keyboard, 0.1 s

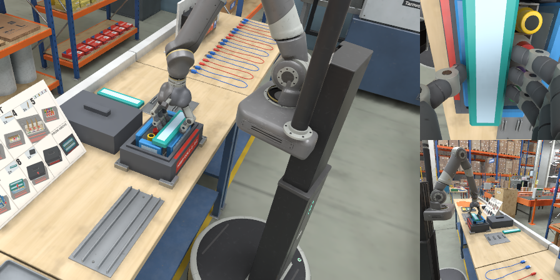R -42 818 1119, -3 100 1, -92 -3 38, 52, tips 0 -42 176, 30 34 178, 0 34 178, -30 34 178. Base. Camera 965, 7 61 79, 99 -12 0

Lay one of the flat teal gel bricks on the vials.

> r1 z4 thumb 0 -2 0 index 0 2 0 middle 0 2 0 ring 0 2 0
